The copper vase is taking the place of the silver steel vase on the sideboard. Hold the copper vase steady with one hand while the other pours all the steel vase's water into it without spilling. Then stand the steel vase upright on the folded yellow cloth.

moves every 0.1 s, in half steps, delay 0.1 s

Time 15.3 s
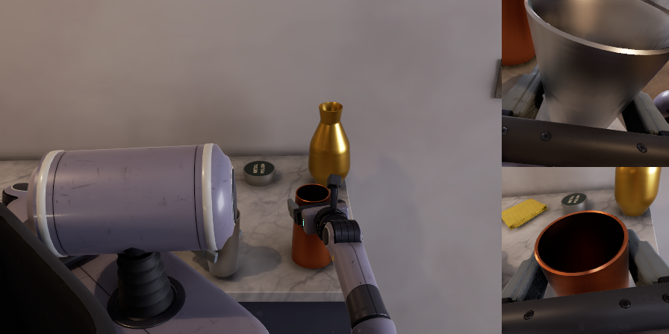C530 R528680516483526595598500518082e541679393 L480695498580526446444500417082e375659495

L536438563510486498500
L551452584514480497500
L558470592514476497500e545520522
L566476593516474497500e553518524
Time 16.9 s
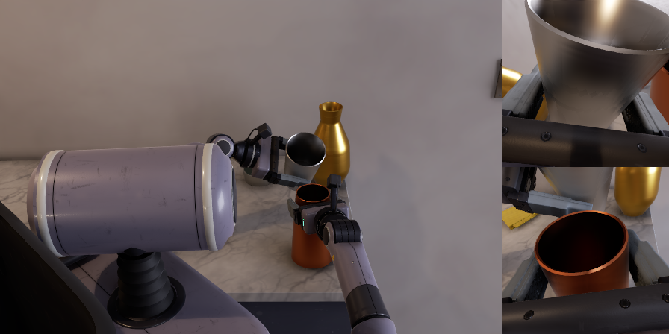C530 R528680516483526595598500518082e541679393 L529671539593535510489553416082e411659507

L500488492528500505500
L500488494524500505500
L500490494520500503500e500484502
L500492496514500501500
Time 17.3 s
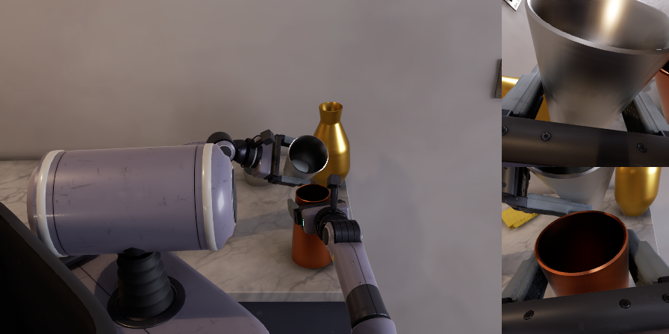C530 R528680516483526595598500518082e541679393 L529669537592536517486569429082e410657507

L500494496510500500500
hold
hold
hold
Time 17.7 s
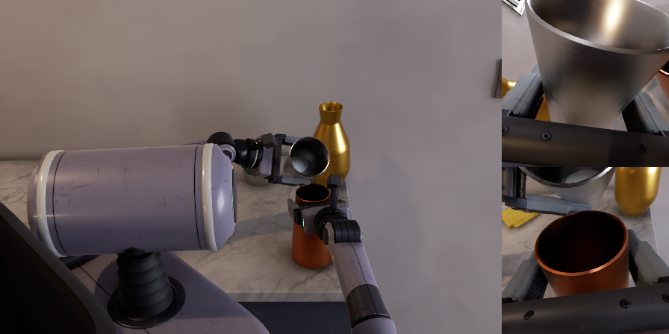C530 R528680516483526595598500518082e541679393 L529668537591536520486574434082e410655507

L500494498508500500500
L500490498516500503500
L500488498522500505500
L500488498524500505500
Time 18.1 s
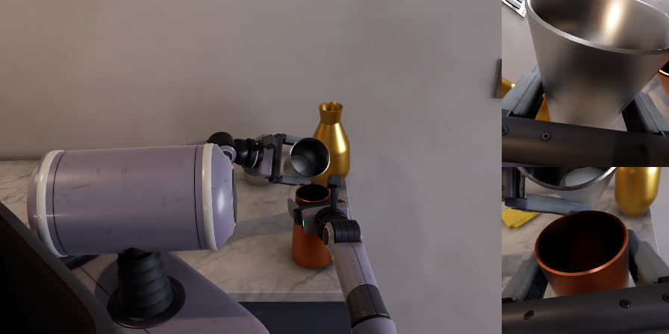C530 R528680516483526595598500518082e541679393 L529667536591535522485577438082e410655507

L500488496524500503500
L500486498524500503500
L498486500522500503500
L500486498520500503500
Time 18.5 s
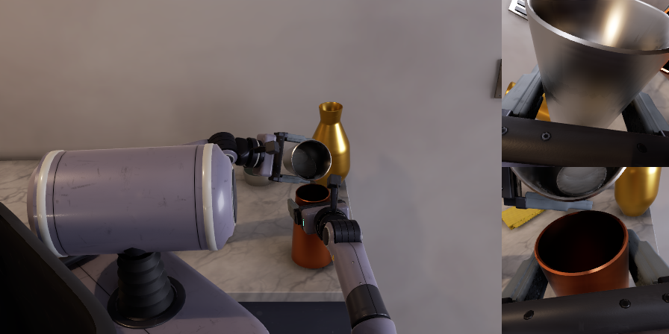C530 R528680516483526595598500518082e541679393 L529665536590534528482586452082e410654507

L500488498518500503500
L500490498514500503500
L500492498512500502500
L500492498512500500500
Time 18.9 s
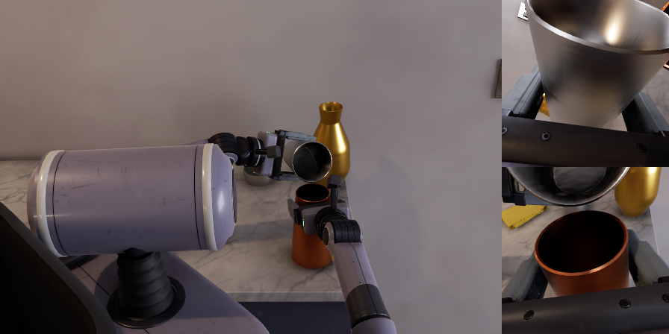C530 R528680516483526595598500518082e541679393 L529663536589533532480591464082e410653507

L500492498512500500500
L498492498512500502500
L500490498512500502500
L500490498512500500500
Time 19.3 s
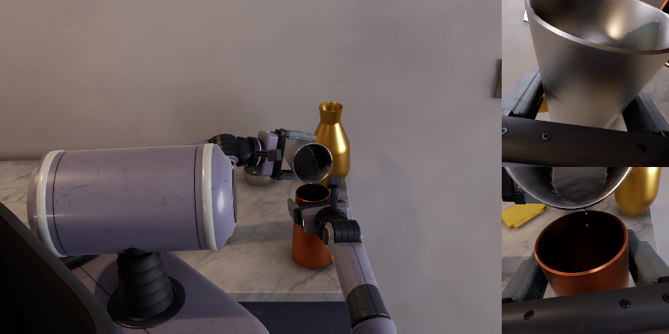C530 R528680516483526595598500518082e541679393 L529662536588531535478593471082e410653507

L500492496512500500500
L498492496512500502500
L500490498512500502500
L500490498512500500500
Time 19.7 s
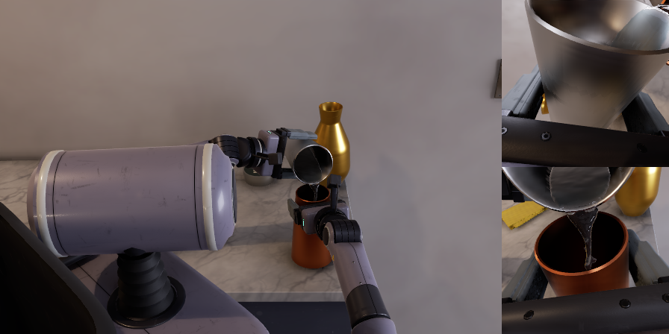C530 R528680516483526595598500518082e541679393 L530660535588529537477595480082e410653507

L500490496512500500500
L500490496512500502500
L500488496512500502500
L500490496512500502500
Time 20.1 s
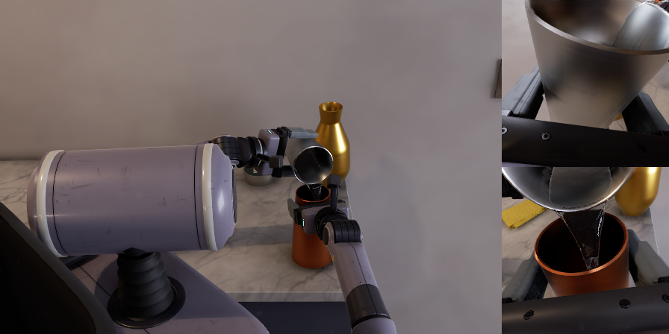C530 R528680516483526595598500518082e541679393 L530658535588527540476596488082e410653507

L500490496512500500500
L500490494512500500500
L500490494514500503500
L500488494516500503500
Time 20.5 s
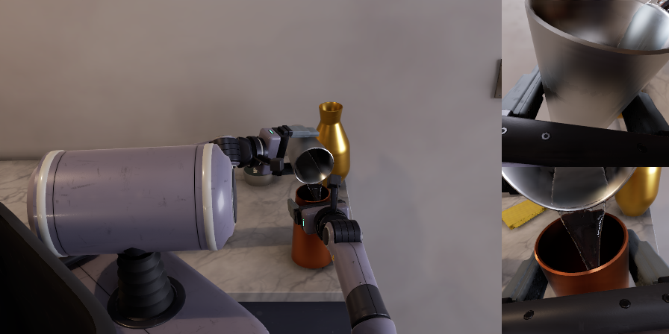C530 R528680516483526595598500518082e541679393 L530657534587525542474597497082e410653507

L500488492518500503500
L502488492518500503500
L502488490518500503500
L500486492518500503500
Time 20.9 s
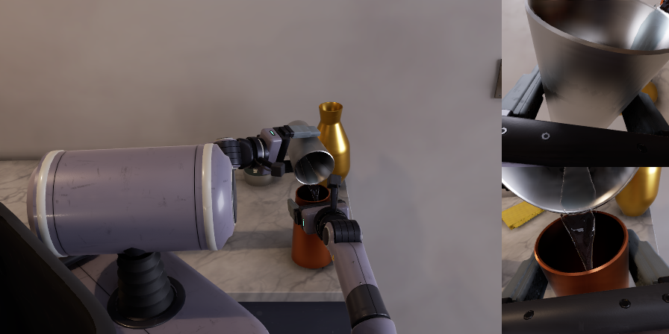C530 R528680516483526595598500518082e541679393 L530654532587521545472596509082e411653507

L500488490518500503500
L502488492516500503500e504494500
L502494494e504494500
L500496498504500500500e502498500
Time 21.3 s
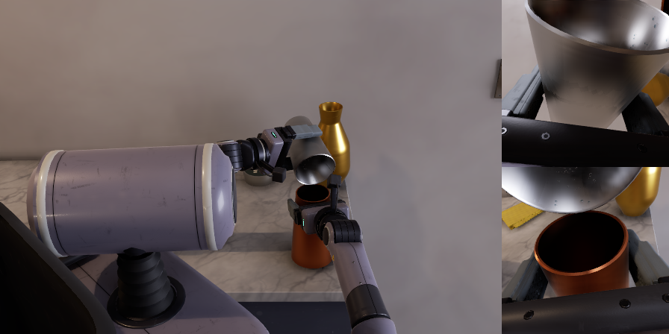C530 R528680516483526595598500518082e541679393 L530652531586518547470593521082e412653507

Le502500500
hold
hold
hold
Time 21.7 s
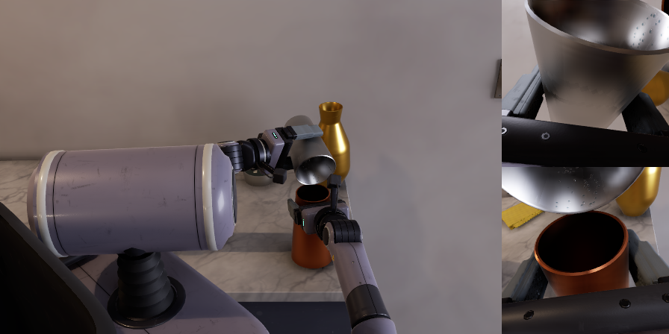C530 R528680516483526595598500518082e541679393 L531652530586517547470593522082e412652508

hold
hold
hold
hold
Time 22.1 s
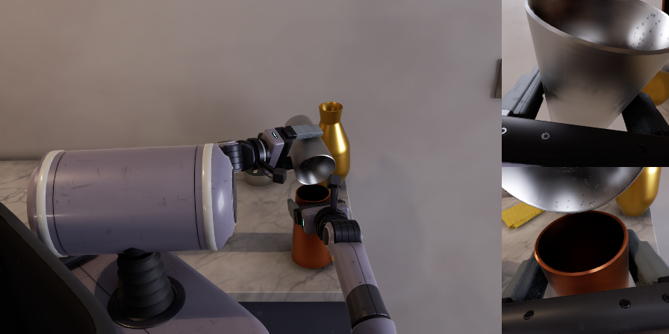C530 R528680516483526595598500518082e541679393 L531652530586517547470593522082e412652508

hold
hold
hold
hold
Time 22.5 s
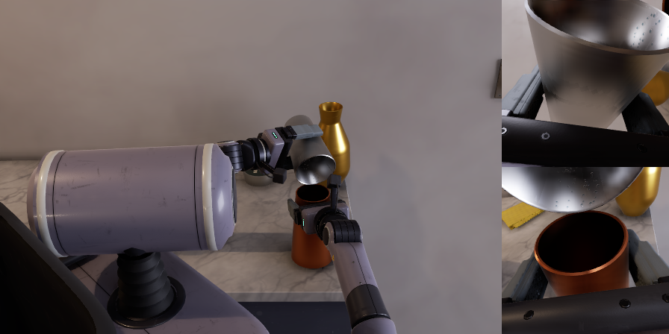C530 R528680516483526595598500518082e541679393 L531652530586517547470593522082e412652508

hold
L498500500496500498500
L498504502492500498500
L498510506484500497500
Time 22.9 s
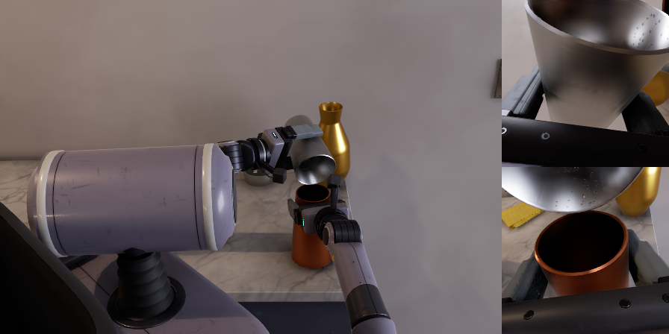C530 R528680516483526595598500518082e541679393 L530652530586517547470593521082e412652508

L500514510476500497500
L497518514470500495500
L497522514466500493500
L495522514462500493500
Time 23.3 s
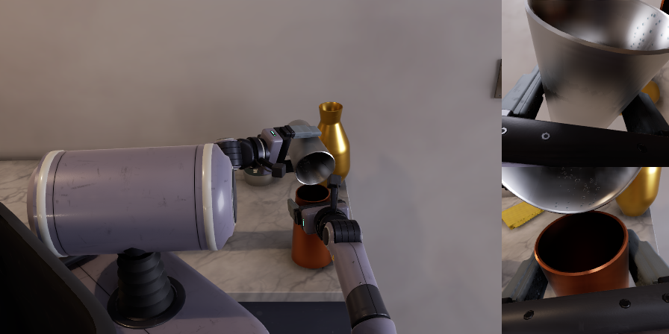C530 R528680516483526595598500518082e541679393 L530655532587522544473596506082e411653507

L498520510462500493500
L498516510464500495500
L498514506464500495500
L496512506464500493500
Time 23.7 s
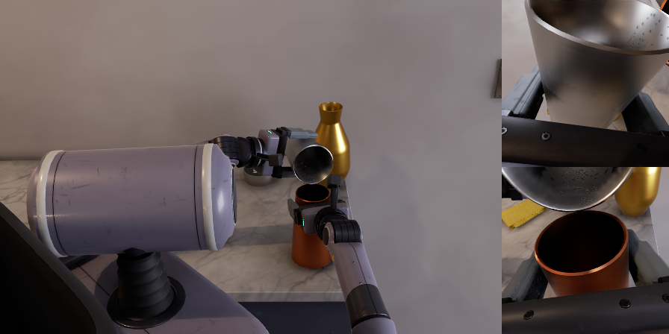C530 R528680516483526595598500518082e541679393 L530660535588529538478595480082e410654507

L494512510464498493500e492494500
L483514519464494491500
R500500500500500500512 L471512529466490487500
L456516538469486485500
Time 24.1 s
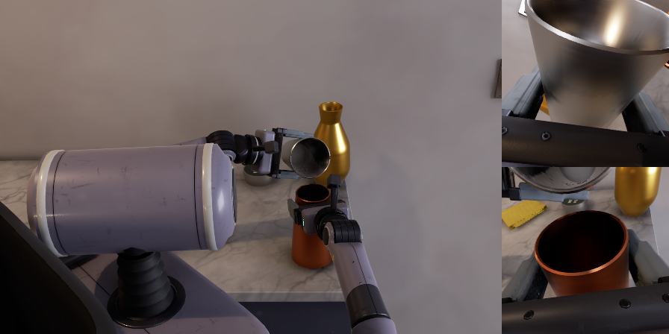C530 R528680516483526595598500518082e541679393 L528662537589532531484588455082e408653507

L446514548473482483500
L436516558475480483500
L430516561477478481500
L427514563479474481500
